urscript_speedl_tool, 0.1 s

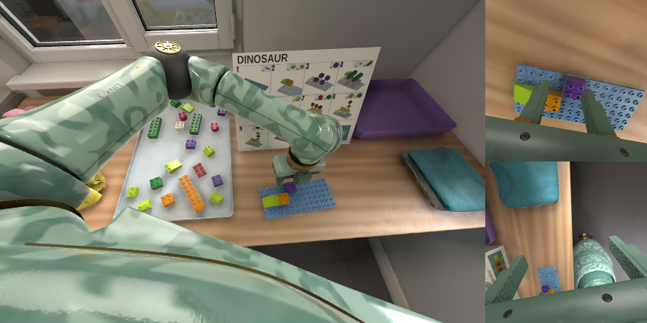R 558 151 72, 0 100 0, 24 0 -97, 110. L 133 445 184, 1 100 0, 99 -1 17, 44. Base. Camera 507, 0 87 49, 100 0 0

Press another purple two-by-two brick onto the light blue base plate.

speedl(in_tool([0.000, 0.000, 0.000, 0.00, 0.00, 0.00]), a=5) # right
rq_move(0) # right
speedl(in_tool([0.128, -0.183, -0.030, -0.01, -0.07, 0.06]), a=5) # left
rq_move(154) # left
set_base([0.000, 0.000, 0.00])
